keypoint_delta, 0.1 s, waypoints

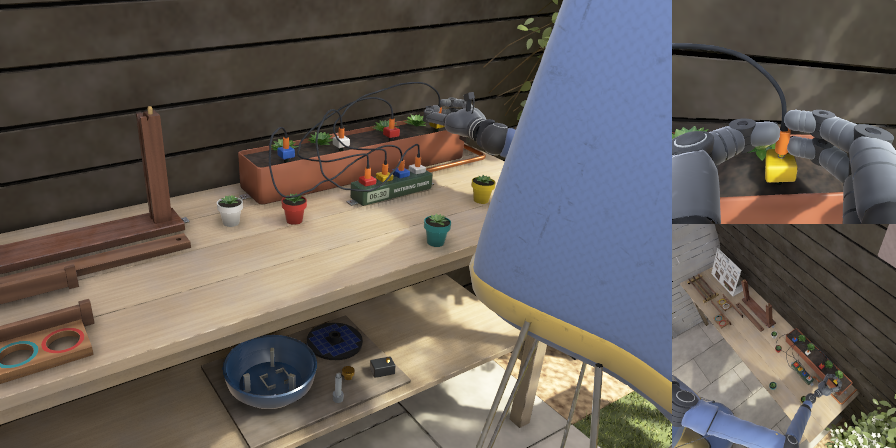R 297 528 1701, -42 -1 91, 91 -2 42, 5, tips 0 -15 157, 15 10 159, -15 14 160. Base. Camera 687, 1 47 88, 100 -2 0

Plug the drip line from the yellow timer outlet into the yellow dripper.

R501511498502503502494504499t500517489i500485491m500486491 B500500500
